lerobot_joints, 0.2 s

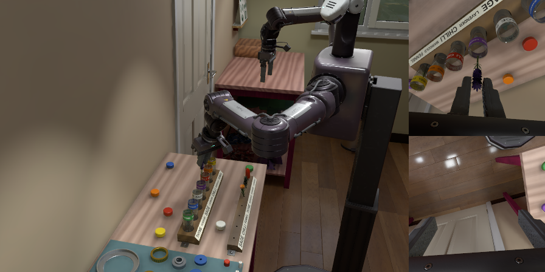R joints 162 56 -146 118 -84 34 135, 399 -320 365, 0 0 -100, 0 100 0, 110. L joints 77 77 -80 121 -69 -9 102, 457 276 199, 31 -16 -94, 49 87 1, 15. Torso joints 868. Base. Camera -45 1392 912, 36 -82 -44, -91 -41 1
{"right_j1.pos": 162.1, "right_j2.pos": 56.1, "right_j3.pos": -146.0, "right_j4.pos": 118.0, "right_j5.pos": -84.2, "right_j6.pos": 33.6, "right_j7.pos": 135.0, "right_grip.pos": 100, "left_j1.pos": 77.1, "left_j2.pos": 77.2, "left_j3.pos": -80.2, "left_j4.pos": 121.3, "left_j5.pos": -69.3, "left_j6.pos": -9.5, "left_j7.pos": 102.3, "left_grip.pos": 13, "t1.pos": 868.0, "forward.pos": 0.0, "left.pos": 0.0, "turn_left.pos": 0.0}

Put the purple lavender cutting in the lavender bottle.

{"right_j1.pos": 162.3, "right_j2.pos": 56.3, "right_j3.pos": -146.1, "right_j4.pos": 118.2, "right_j5.pos": -84.3, "right_j6.pos": 33.6, "right_j7.pos": 135.1, "right_grip.pos": 100, "left_j1.pos": 76.2, "left_j2.pos": 76.7, "left_j3.pos": -80.7, "left_j4.pos": 120.8, "left_j5.pos": -68.1, "left_j6.pos": -10.4, "left_j7.pos": 101.9, "left_grip.pos": 12, "t1.pos": 868.0, "forward.pos": 0.1, "left.pos": 0.0, "turn_left.pos": 0.0}
